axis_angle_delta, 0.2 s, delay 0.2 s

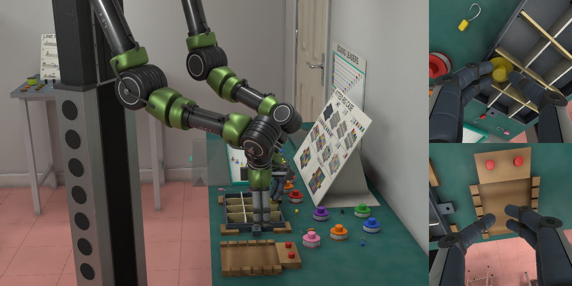R 546 -199 101, 6 -7 -100, 49 -87 9, 13, tips 0 -16 146, 12 14 147, -12 15 146. L 459 45 47, 1 3 -100, -49 -87 -3, 20, tips 0 19 145, 12 -18 147, -12 -18 147. Base. Camera 1071 -1347 721, -47 83 -32, 87 48 -3

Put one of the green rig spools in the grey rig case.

right position: 0.0 0.0 0.0; rotation: -0.96 -0.28 -0.01 0.1; gripper: 1.3; thumb: 0.0 0.1 0.0; index: 0.0 0.0 0.0; middle: 0.0 -0.1 0.0
left position: 0.0 0.0 0.8; gripper: 2.1; thumb: 0.0 0.0 0.1; index: 0.0 0.0 0.0; middle: 0.0 0.0 0.0
base: 0.0 0.0 0.0
